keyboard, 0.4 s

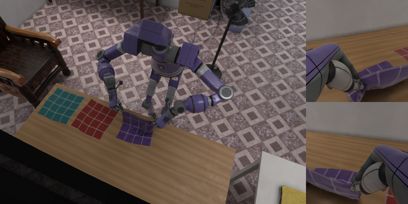R -198 1244 680, 52 81 -25, -33 -8 -94, 0, tips 14 41 125, 17 52 126, 6 45 62, -10 44 55. L 20 1245 586, -51 83 21, 48 8 87, 0, tips 14 -40 126, 17 -51 125, 7 -45 63, -10 -44 56. Base. Camera 2184, 1 86 52, 100 -1 0

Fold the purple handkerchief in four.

R> f2 s6 i1 l2 L> d1 f1 s4 k3 q1 l9
